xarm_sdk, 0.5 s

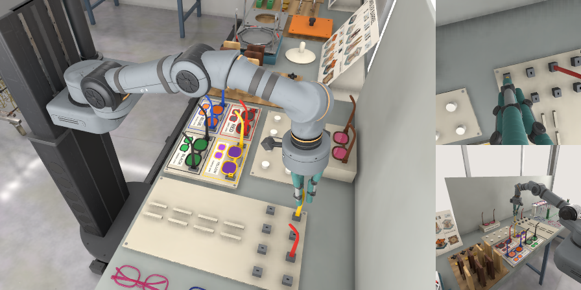R 731 -156 99, 15 -1 -99, 49 -87 8, 16. Camera 657 -666 768, -20 67 -72, 96 28 0
arm.set_servo_cartesian([730.9, -156.1, 99.0, 175.3, -7.5, 30.0])
arm.set_gripper_position(106)

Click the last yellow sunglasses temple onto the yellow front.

arm.set_servo_cartesian([733.7, -155.3, 80.0, 175.3, -7.8, 30.0])
